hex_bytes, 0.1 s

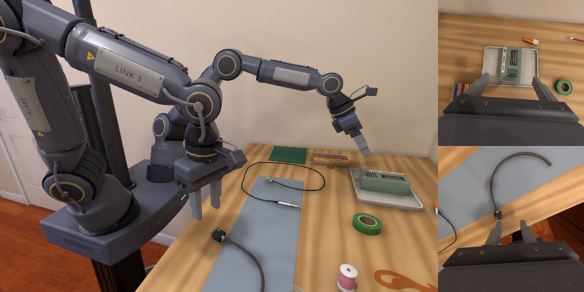R -41 284 396, -4 100 5, -71 0 -70, 40. L 437 274 659, 49 84 -21, -40 0 -92, 96. Base. Camera 413, -2 35 94, 100 5 0

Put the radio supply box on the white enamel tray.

done
